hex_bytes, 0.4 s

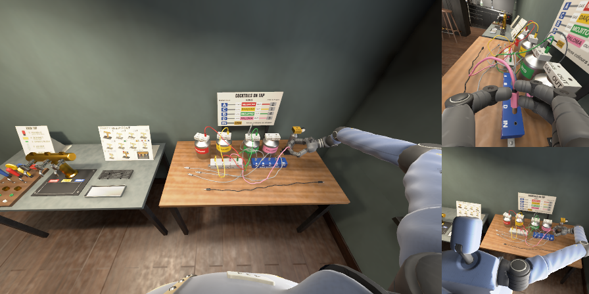R 490 760 756, -88 45 17, 11 -16 98, 6, tips 0 -17 158, 15 7 161, -15 15 160. Base. Camera 971, 0 70 72, 100 1 0

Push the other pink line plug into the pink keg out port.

8D29AB7C55499738EFFFF800800800800800800800800800800800803
